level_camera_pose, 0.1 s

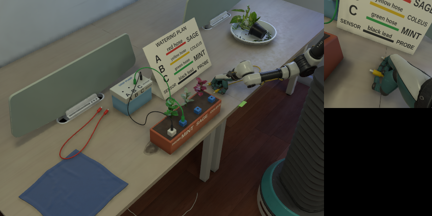R 295 1300 1546, -24 95 -21, -66 0 75, 7, tips 18 30 106, 18 61 108, 6 44 74, -10 40 66, -21 39 59. Base. Camera 1296, 0 68 74, 100 0 0
R574825636476595479434500575007t500500500i500500500m500500500r500500500l500500500 B500500500

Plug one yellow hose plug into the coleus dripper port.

R574826636476595479434500575002t500503500i501495500
